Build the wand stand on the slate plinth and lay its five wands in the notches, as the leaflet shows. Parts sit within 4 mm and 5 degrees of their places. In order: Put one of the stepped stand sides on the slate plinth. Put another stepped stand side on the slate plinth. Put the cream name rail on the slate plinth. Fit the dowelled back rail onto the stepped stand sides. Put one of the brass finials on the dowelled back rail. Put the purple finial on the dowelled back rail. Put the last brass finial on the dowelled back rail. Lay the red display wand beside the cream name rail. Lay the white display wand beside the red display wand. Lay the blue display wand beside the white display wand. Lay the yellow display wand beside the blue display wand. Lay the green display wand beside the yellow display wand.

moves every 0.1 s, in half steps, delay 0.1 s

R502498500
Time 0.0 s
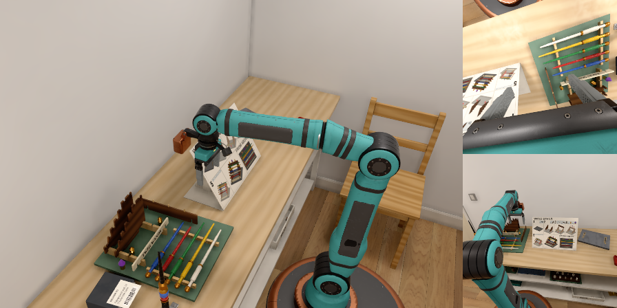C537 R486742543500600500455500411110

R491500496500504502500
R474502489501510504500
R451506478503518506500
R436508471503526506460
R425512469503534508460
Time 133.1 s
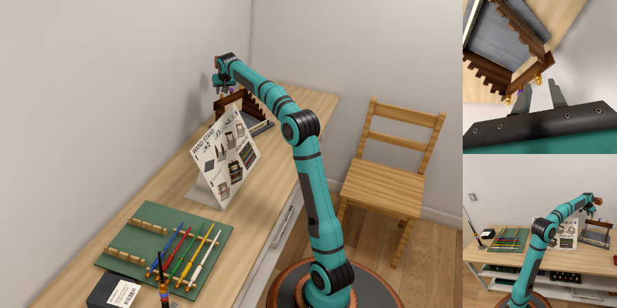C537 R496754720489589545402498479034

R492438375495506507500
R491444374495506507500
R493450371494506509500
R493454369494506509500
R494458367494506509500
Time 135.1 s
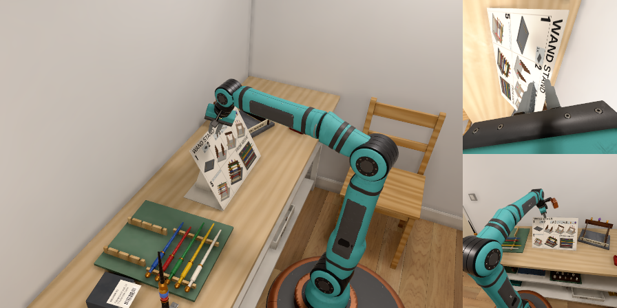C537 R488737602474592530405471506019

R484542369491508508500
R483544373491508508500
R481548373491508508500
R478552376490508510500
R476554376490508510500
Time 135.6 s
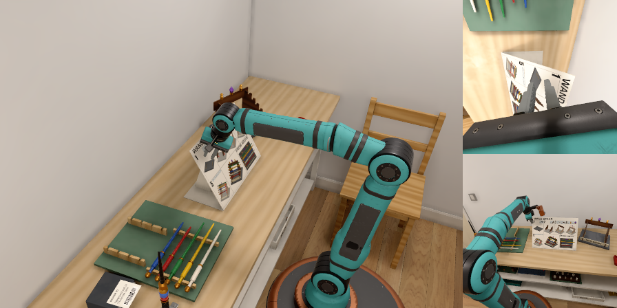C537 R484747573470592526407466515019

R474558379489506508500
R470560381491506506500
R469564384491506506500
R467564384491508508500
R465568386491506508500
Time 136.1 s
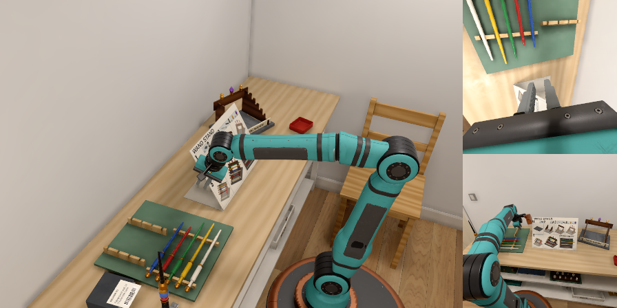C537 R478760546466592522411462523019

R463568387491506506500
R460570389491506504500
R456572392491506504500
R455574398492504503500
R455576407492504503500
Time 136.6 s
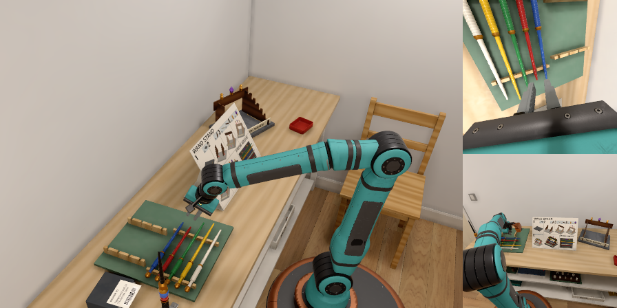C537 R470776521464591519414460530019

R456572423
R459564442494502503500
R470552469
R480538489
R490520502
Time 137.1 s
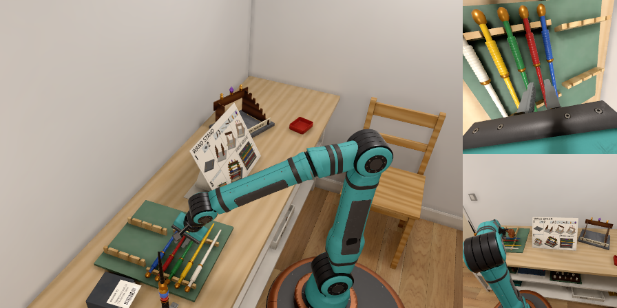C537 R460792505463591516415459534019

R498508502
hold
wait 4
R502498502
R503498504
hold
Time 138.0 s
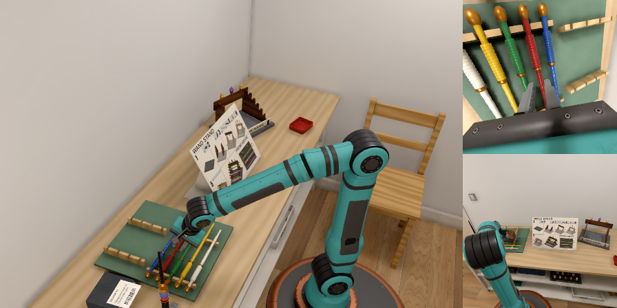C537 R459795505462591516415459534019

hold
hold
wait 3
R493518505
R485536509
R481548509
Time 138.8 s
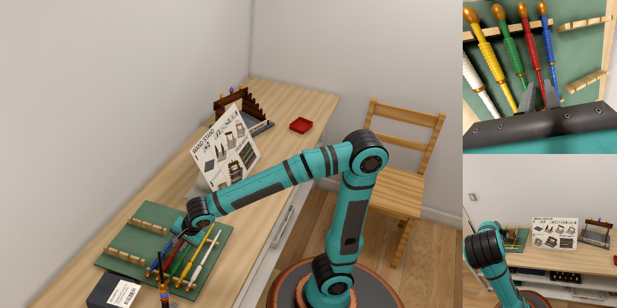C537 R458796505462591515415459534019

R483540507
R491524504
hold
hold
hold
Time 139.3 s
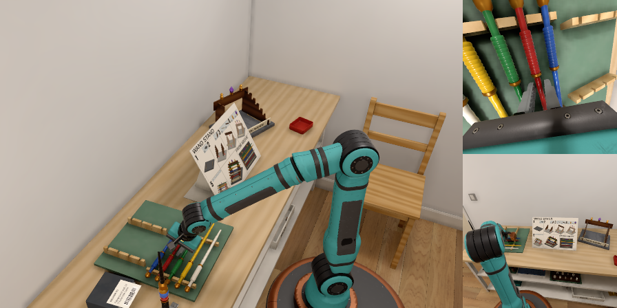C537 R455804506462591516415459534019

R502496502498500500481
hold
hold
hold
R502488500
R502474500
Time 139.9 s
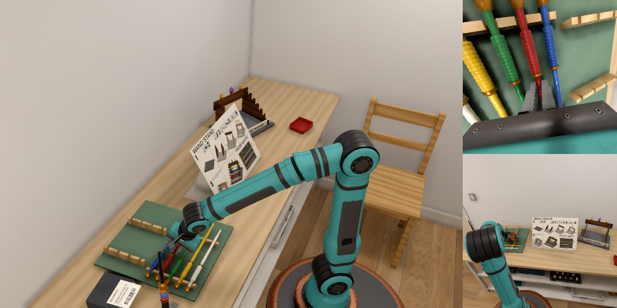C537 R455804507462591515415460535009

R502456500
R502444502
R502444502
R502452502
R502466500
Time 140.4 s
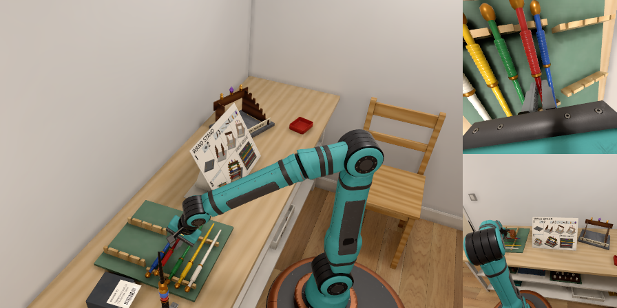C537 R455795507462591515415460534009

hold
hold
hold
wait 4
R500478502
R494460503
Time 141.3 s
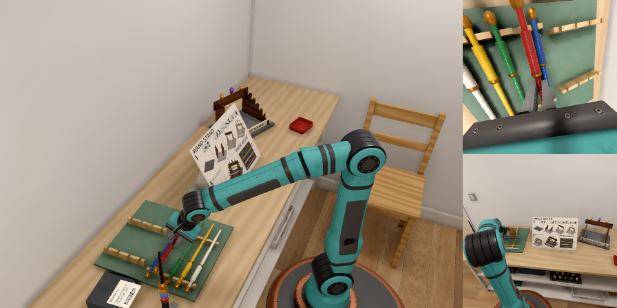C537 R455791507462591515415460534009

R478438514500502502500
R458432528
R444426551500504502500
R442422572
R449420590500504502500
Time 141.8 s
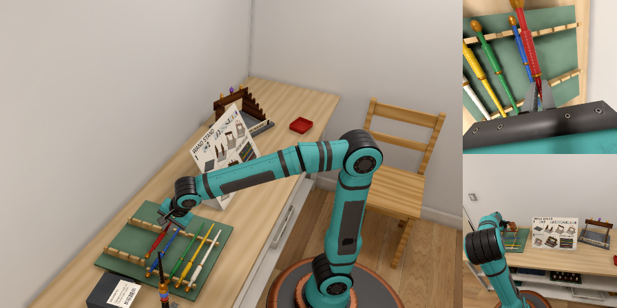C537 R447778513462591515416459536009

R460424603500506502500
R472430613502506502500
R483434617503506504500
R491438619503506504500
R498440622503506504500
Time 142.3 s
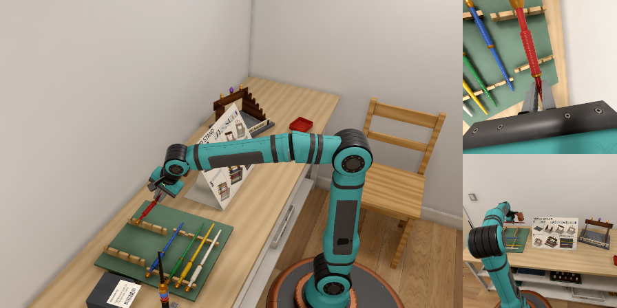C537 R439762536462591517418458538009

R502444624502506502500
R508448625502506502500
R515450625500506502500
R519452625500508502500
R525456626502508502500
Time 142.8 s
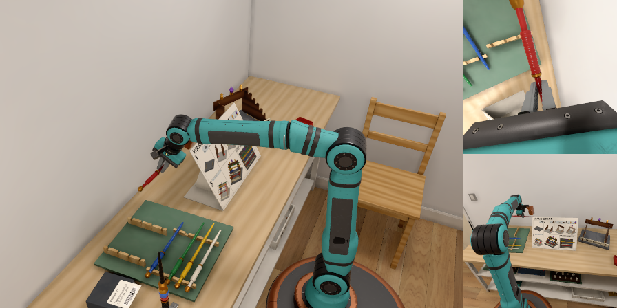C537 R440750564461590519420457542009

R527458625502508502500
R531462626502506502500
R535464626502506502500
R537466625502508502500
R541468623502508502500
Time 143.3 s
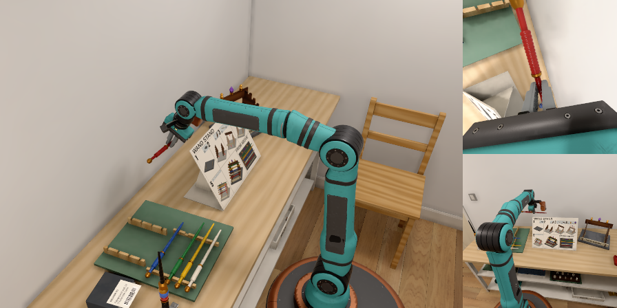C537 R446742593461590522423456545009

R545470624502508502500
R547476624502508502500
R551476623502508502500
R552480621502508502500
R554482620502508502500
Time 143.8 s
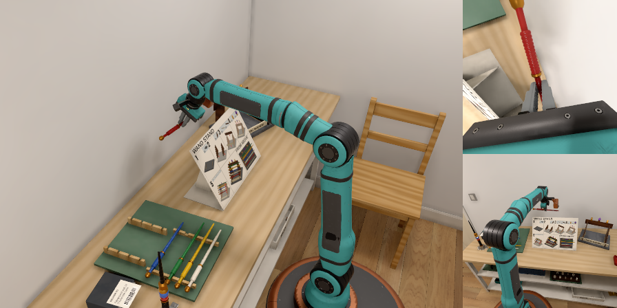C537 R456736621462589525426454550009

R556486620502508500500
R560488619502508500500
R564490617502506502500
R565496614502506502500
R567498614502508502500
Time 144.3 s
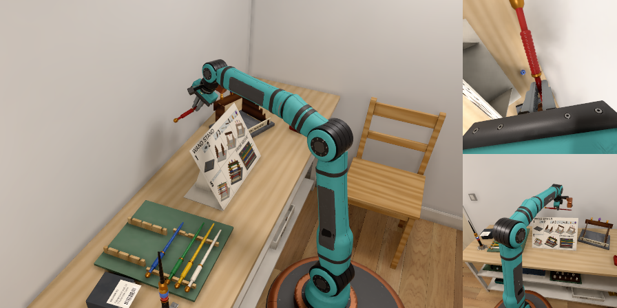C537 R469734649462588527429453553009

R571502611502508502500
R573508611502508502500
R576510606502506502500
R578516604502506500500
R581522601502506500500
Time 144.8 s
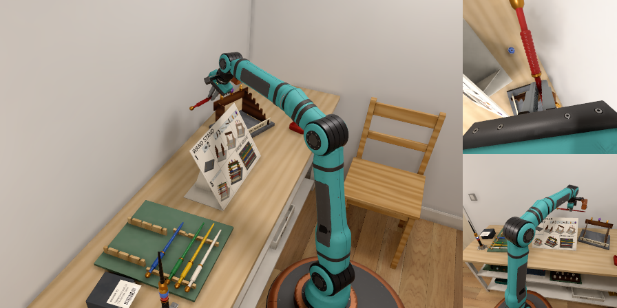C537 R486736674463588530433452556009

R583526597502508500500
R586534592502508502500
R587540588
R590548581502506502500
R591556575500506500500
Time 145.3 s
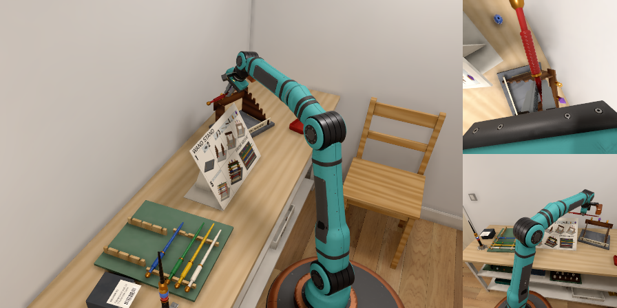C537 R505744696463587533436451559009

R591564565500506500500
R592570559502506500500
R590582547502506500500
R586590535
R577596523502504500500
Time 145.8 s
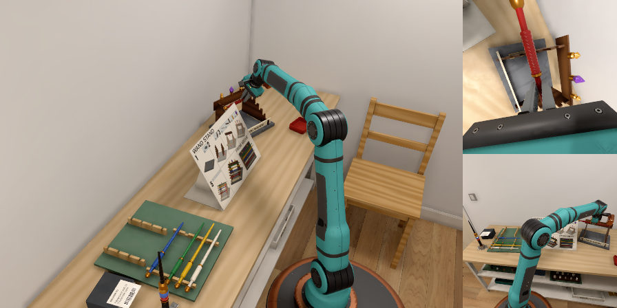C537 R525760711464587534439451561009

R568600514502504500500
R548594506500504500500
R529582503
R509560504500502500500
R497540507
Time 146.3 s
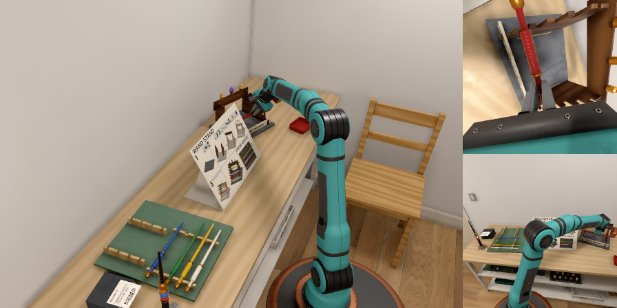C537 R536782714465587535440450563009

R495520505
R496506501
hold
hold
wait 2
R499494496
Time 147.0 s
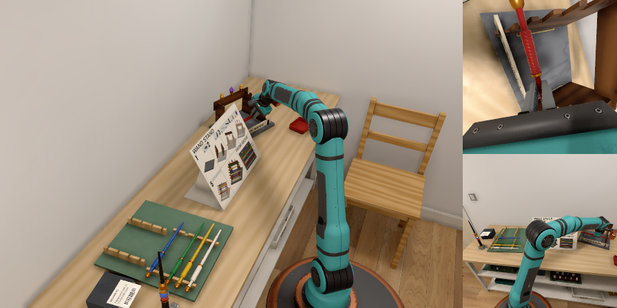C537 R536786715465587536440450563009

hold
hold
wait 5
R496506501
R491516506
R491526508
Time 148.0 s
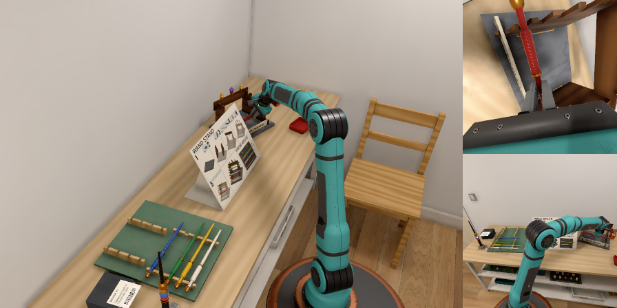C537 R535786715465587536440450563009

R495528505502500500500
R498526500
R500524498
R500516498
hold
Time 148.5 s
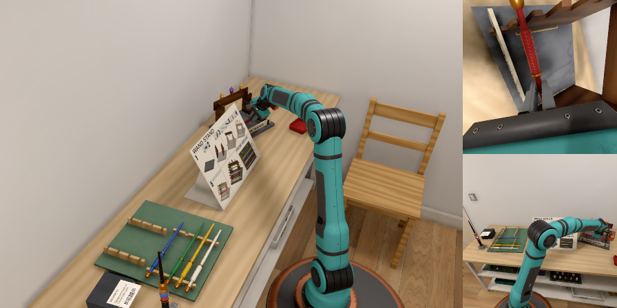C537 R534793716465587536440450563009

hold
hold
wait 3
R500498498500500500510
hold
hold
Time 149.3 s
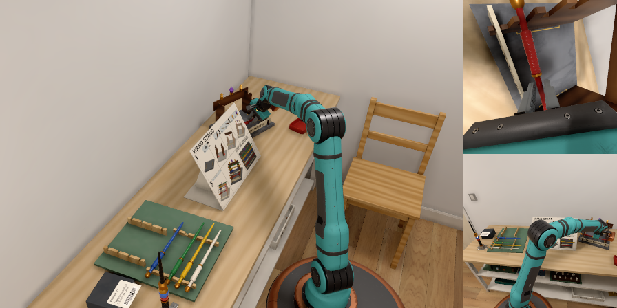C537 R534794716465587536440450563019

R502496498
hold
hold
R506480491
R515462481
R523442461500498500500
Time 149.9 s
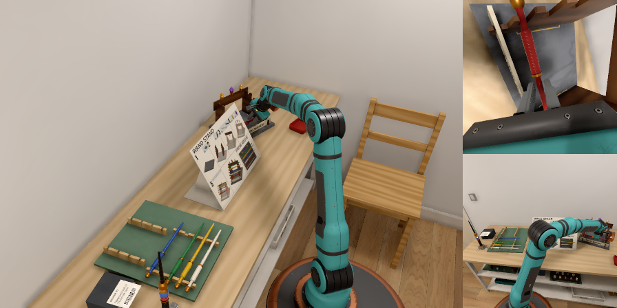C537 R534794716465587536440450563019

R528434442
R527432416500496498500
R524434394500496498500
R519442379498494498500
R513450372498494498500
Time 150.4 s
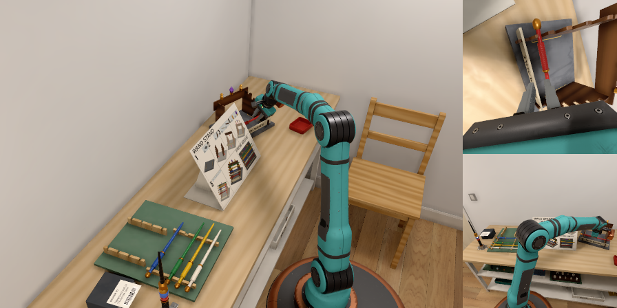C537 R539780702465587536439450561019

R509460368498494498500
R502466365497494496500
R496472365495494497500
R492478365495492497500
R488484364495492497500
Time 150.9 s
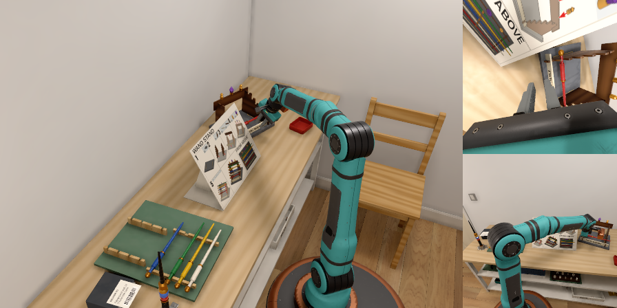C537 R541772673465588533435452559019

R485488362497492496500
R481492361497492496500
R477496364497492496500
R473500365495492497500
R470502365495492497500
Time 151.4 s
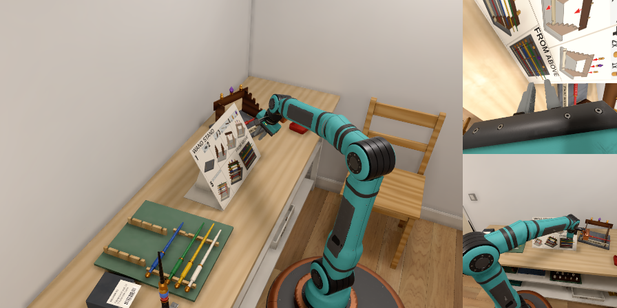C537 R537770642466589529431455556019

R468506366496490499500
R466508368498490498500
R464512368498490498500
R462514369498492498500
R460516369498492498500
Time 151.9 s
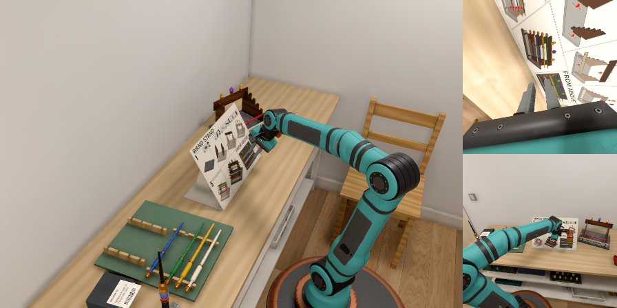C537 R530771612466591525426458552019

R458518371498492498500
R454520372498490498500
R453522372498490500500
R453522372498490502500
R453522374498490502500
